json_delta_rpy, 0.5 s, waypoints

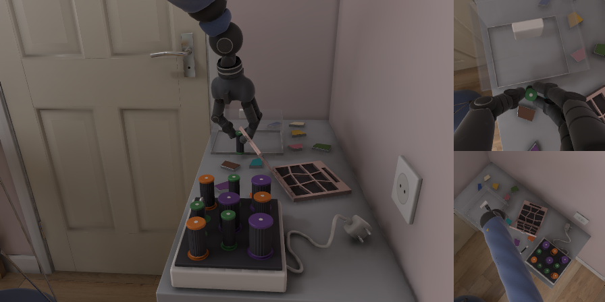R 851 116 79, 10 26 -96, 94 -35 0, 12, tips 0 -18 177, 15 15 178, -15 17 178. Base. Camera 833 -799 441, -2 91 -41, 100 0 -3

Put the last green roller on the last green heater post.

{"arm": {"position": {"x": -4.9, "y": -16.6, "z": 88.0}, "rotation": {"roll": 0.1, "pitch": 0.2, "yaw": -13.9}, "grip": 0.00, "thumb": {"thumb_x": 0.0, "thumb_y": 9.2, "thumb_z": -4.0}, "index": {"index_x": 0.0, "index_y": -5.4, "index_z": -2.0}, "middle": {"middle_x": 0.0, "middle_y": -8.0, "middle_z": -3.3}}}
